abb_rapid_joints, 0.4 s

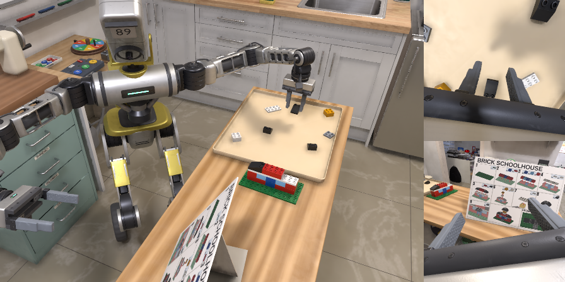R joints 93 46 -86 48 -10 66 -101, 639 -246 213, 40 91 -7, 87 -36 33, 110. L joints 90 111 -70 98 -87 110 -58, 218 585 81, 0 -1 -100, -71 -70 1, 44. Torso joints 231. Base. Camera 1235 -91 818, -75 25 -61, 31 95 1
T_ROB_R: MoveAbsJ [93.1,46.3,-85.8,47.9,-10.2,65.6,-100.5], vmax, fine, tool0;
T_ROB_R: g_MoveTo 110.0;
T_ROB_L: MoveAbsJ [89.5,111.4,-70.0,98.0,-86.6,109.5,-58.3], vmax, fine, tool0;
T_ROB_L: g_MoveTo 43.6;
Set_torso [231.5];
Set_base [0.0,0.0,0.0];

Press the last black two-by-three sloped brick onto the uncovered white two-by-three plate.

T_ROB_R: MoveAbsJ [93.3,46.2,-85.8,47.7,-10.2,65.7,-100.3], vmax, fine, tool0;
T_ROB_L: MoveAbsJ [75.2,122.2,-68.5,91.6,-81.7,98.8,-74.0], vmax, fine, tool0;
Set_torso [229.3];
Set_base [-0.2,0.0,0.0];
